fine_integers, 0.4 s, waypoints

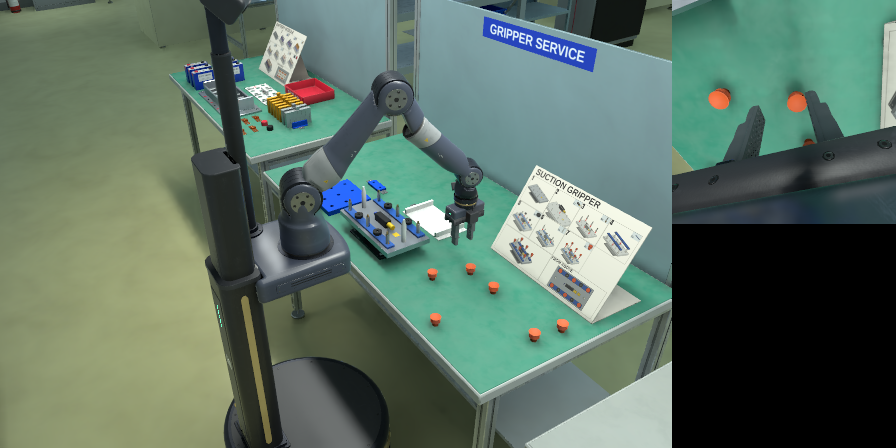R 508 -159 115, -1 0 -100, 100 0 -1, 46. Base. Camera -480 -1325 1140, 37 76 -54, 88 -47 -5
50783,-15938,11526,-22110,-22202,21,4571,0,0,0

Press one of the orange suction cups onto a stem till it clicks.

51927,-19683,6042,-22165,-22250,49,4571,5,11,0
